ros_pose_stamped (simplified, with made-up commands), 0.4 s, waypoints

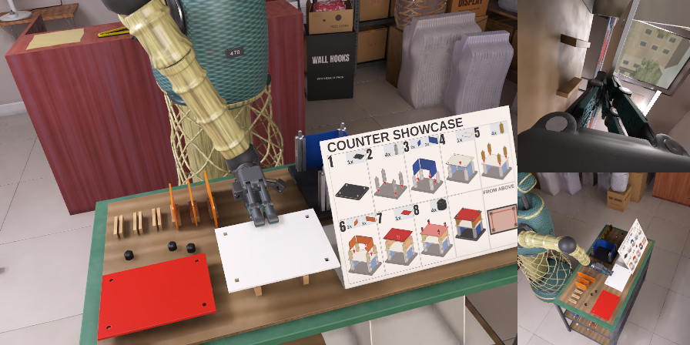R 800 -172 877, 98 -16 -10, 10 -2 100, 6. Camera 1474 -425 1491, -78 29 -56, 39 92 -8
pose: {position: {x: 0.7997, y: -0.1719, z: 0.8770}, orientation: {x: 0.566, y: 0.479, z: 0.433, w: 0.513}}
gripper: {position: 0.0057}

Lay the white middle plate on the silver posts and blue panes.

pose: {position: {x: 0.7985, y: -0.1693, z: 1.0391}, orientation: {x: 0.559, y: 0.482, z: 0.440, w: 0.512}}
gripper: {position: 0.0001}
